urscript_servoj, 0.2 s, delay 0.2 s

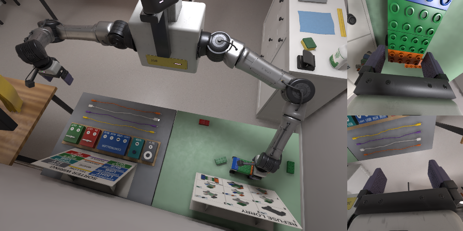R joints -1 87 29 126 105 -114 39, 315 -450 435, 0 0 -100, 0 -100 0, 94. L joints 72 72 -106 85 87 -57 -80, 443 543 69, 0 0 -100, -100 8 0, 82. Torso joints 375. Camera 689 231 1110, -40 -16 -90, -23 97 -7
servoj([-0.0201, 1.5160, 0.5083, 2.2046, 1.8283, -1.9937, 0.6734]) # right
rq_move(0) # right
servoj([1.2631, 1.2602, -1.8517, 1.4855, 1.5165, -0.9959, -1.3957]) # left
rq_move(33) # left
set_torso([0.375])

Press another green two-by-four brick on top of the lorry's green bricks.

servoj([-0.0209, 1.5164, 0.5071, 2.2056, 1.8275, -1.9913, 0.6741]) # right
servoj([1.2812, 1.2747, -1.8422, 1.5026, 1.5130, -1.0230, -1.3943]) # left
rq_move(26) # left
